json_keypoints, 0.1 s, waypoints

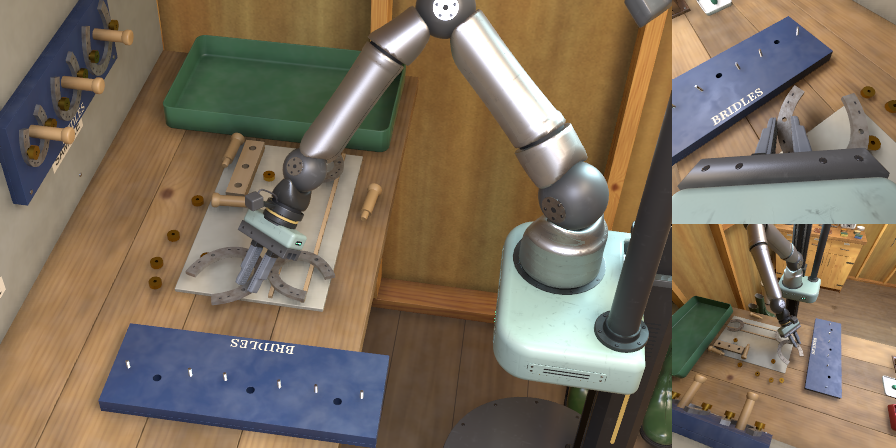R 577 159 77, 35 59 -73, 86 -51 -1, 19. Base. Camera 193 1322 1373, 14 -71 -69, -98 -19 0
{"arm": {"points": [535.9, 88.1, 164.3, 560.6, 168.9, 76.9, 594.3, 148.9, 76.6]}, "base": [0.0, 0.0, 0.000]}

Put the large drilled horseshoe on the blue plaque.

{"arm": {"points": [569.3, 131.2, 167.0, 585.1, 211.9, 79.1, 604.2, 205.6, 79.0]}, "base": [0.0, 0.6, 0.000]}
